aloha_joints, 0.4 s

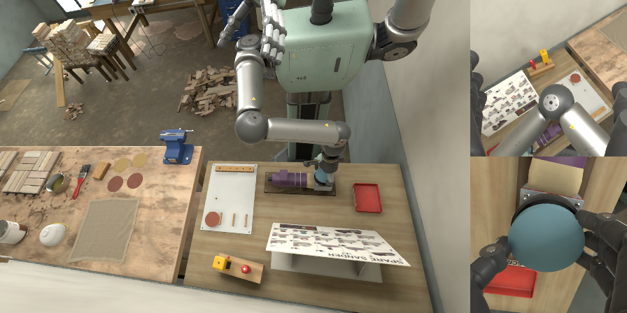R joints 94 0 -111 107 -70 -2 1, 378 49 118, 1 -1 -100, -97 -26 0, 67, tips 0 -45 145, 23 33 146, 0 40 146, -23 33 146. L joints 163 -1 -82 80 -78 24 -120, 389 -187 775, 69 -39 -61, -58 -80 -15, 126, tips 0 76 145, 23 -74 147, 0 -74 147, -23 -74 147. Torso joints 861. Base. Camera 824 -91 1087, -46 -24 -85, -12 97 -21
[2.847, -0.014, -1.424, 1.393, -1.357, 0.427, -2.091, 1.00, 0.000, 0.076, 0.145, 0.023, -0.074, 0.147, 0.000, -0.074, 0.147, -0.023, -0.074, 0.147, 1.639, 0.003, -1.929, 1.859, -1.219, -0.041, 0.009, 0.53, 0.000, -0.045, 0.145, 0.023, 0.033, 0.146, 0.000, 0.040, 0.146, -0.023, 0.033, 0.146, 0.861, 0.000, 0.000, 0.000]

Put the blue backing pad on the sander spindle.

[2.849, -0.016, -1.425, 1.386, -1.358, 0.430, -2.096, 1.00, 0.000, 0.076, 0.145, 0.023, -0.074, 0.147, 0.000, -0.074, 0.147, -0.023, -0.074, 0.147, 1.635, 0.000, -1.919, 1.847, -1.232, -0.027, 0.899, 0.42, 0.000, -0.028, 0.143, 0.023, 0.023, 0.144, 0.000, 0.030, 0.145, -0.023, 0.023, 0.145, 0.859, 0.000, 0.000, 0.000]
